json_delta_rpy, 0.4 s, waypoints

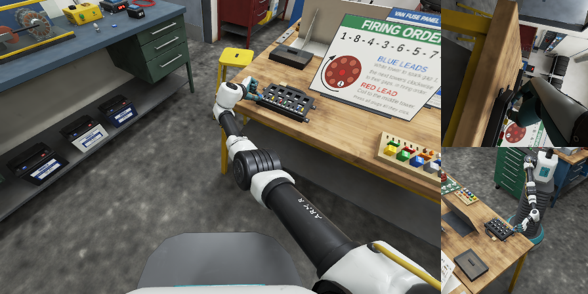R 735 -180 47, 15 -87 -47, 99 17 1, 6, tips 15 32 124, 16 61 125, 7 44 64, -10 41 57, -21 41 52. Base. Camera 103 -3 530, 59 -1 -81, -1 -100 0

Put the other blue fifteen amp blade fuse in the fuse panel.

{"arm": {"position": {"x": 0.0, "y": -4.0, "z": 24.0}, "rotation": {"roll": 0.0, "pitch": 0.1, "yaw": 0.0}, "grip": 0.00, "thumb": {"thumb_x": 1.4, "thumb_y": 11.9, "thumb_z": -3.4}, "index": {"index_x": 1.5, "index_y": -10.2, "index_z": -2.9}, "middle": {"middle_x": 0.0, "middle_y": 1.0, "middle_z": -2.0}, "ring": {"ring_x": -0.4, "ring_y": 0.3, "ring_z": -0.3}, "little": {"little_x": 0.4, "little_y": 0.0, "little_z": -0.4}}, "base": {"forward": -0.2, "left": 0.1, "turn_left": 0.0}}
